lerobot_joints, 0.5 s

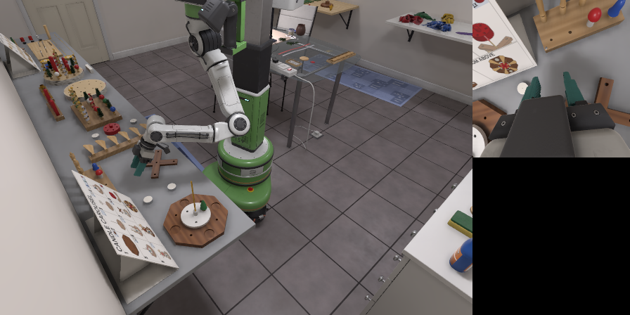R joints -74 43 106 117 -31 -68 -17, 738 -85 870, 49 -26 -83, -49 -87 -1, 48. Torso joints 516. Base. Camera 1267 751 1718, -64 -39 -66, -53 85 1
{"j1.pos": -74.4, "j2.pos": 42.7, "j3.pos": 106.3, "j4.pos": 117.0, "j5.pos": -30.7, "j6.pos": -68.0, "j7.pos": -17.3, "grip.pos": 51, "t1.pos": 515.6, "forward.pos": 0.0, "left.pos": 0.0, "turn_left.pos": 0.0}

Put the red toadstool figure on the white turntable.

{"j1.pos": -40.2, "j2.pos": 35.4, "j3.pos": 78.9, "j4.pos": 99.0, "j5.pos": -36.7, "j6.pos": -79.4, "j7.pos": 2.2, "grip.pos": 51, "t1.pos": 516.1, "forward.pos": 0.0, "left.pos": -0.1, "turn_left.pos": 0.0}
